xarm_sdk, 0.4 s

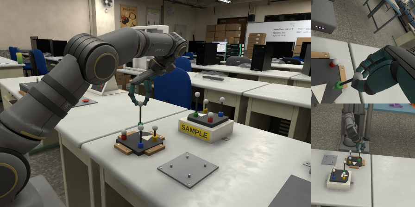R 474 95 133, 0 0 -100, -68 73 0, 14, tips 13 25 104, 18 52 105, 3 51 105. Base. Camera 34 -434 326, 67 69 -28, 72 -69 2
arm.set_servo_cartesian([474.0, 95.0, 133.1, 179.9, -0.2, -137.1])
arm.set_gripper_position(144)
arm.move_thumb(12.5, 25.2, 104.2)
arm.move_index(17.7, 51.9, 105.2)
arm.move_middle(3.3, 51.1, 104.8)
base.move(0.0, 0.0, 0.0)

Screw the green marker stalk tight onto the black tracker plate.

arm.set_servo_cartesian([473.3, 95.3, 120.5, 179.8, -0.1, -137.1])
arm.set_gripper_position(0)
arm.move_thumb(14.5, 29.2, 103.2)
arm.move_index(17.5, 48.7, 104.4)
arm.move_middle(3.4, 50.8, 104.4)
base.move(0.0, 0.1, 0.0)
